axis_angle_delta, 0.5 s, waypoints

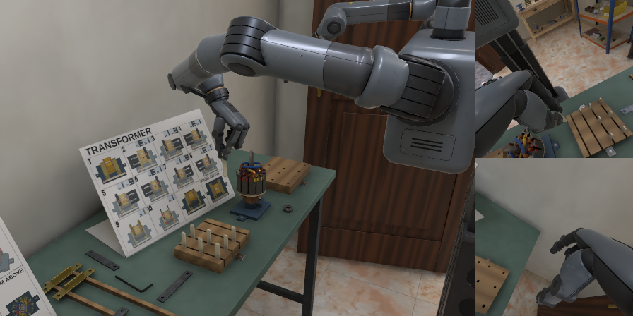R 499 -389 317, 0 0 -100, 99 -15 0, 50, tips 16 1 124, 28 91 126, 6 44 75, -13 40 66. L 505 127 244, 6 25 -97, 100 -2 5, 0, tips 16 -34 124, 24 -49 124, 6 -44 64, -13 -42 57. Base. Camera 16 1016 704, 41 -81 -42, -89 -46 0

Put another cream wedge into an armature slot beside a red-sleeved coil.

right position: 0.0 0.0 0.0; gripper: 5.0; thumb: 0.0 0.0 0.0; index: 0.0 0.0 0.0; middle: 0.0 0.0 0.0; ring: 0.0 0.0 0.0
left position: 0.4 -4.0 0.3; rotation: -0.01 -0.01 1.00 42.0; gripper: 0.0; thumb: 0.3 -0.9 -0.3; index: 0.0 0.3 -0.1; middle: 0.0 -0.1 -0.1; ring: 0.0 -0.1 -0.1
base: 0.0 0.0 0.0
